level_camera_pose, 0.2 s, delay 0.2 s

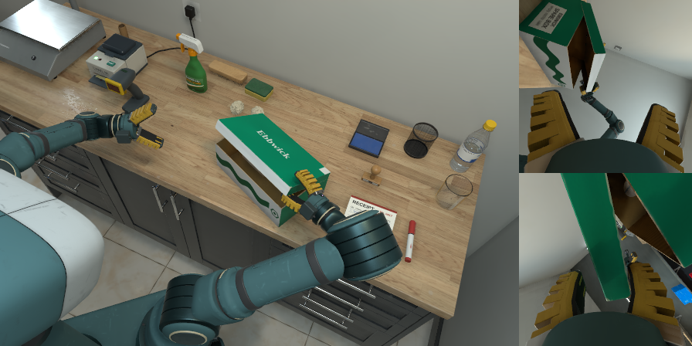R 121 856 559, -64 0 76, -42 84 -35, 53. L -257 829 730, 100 -2 0, -2 -98 17, 83. Camera 1045, 3 82 57, 100 -3 0
R530714390436500576458584465053 L436707433600498500498402517083

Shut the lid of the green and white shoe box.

R529718389435500576465589470052
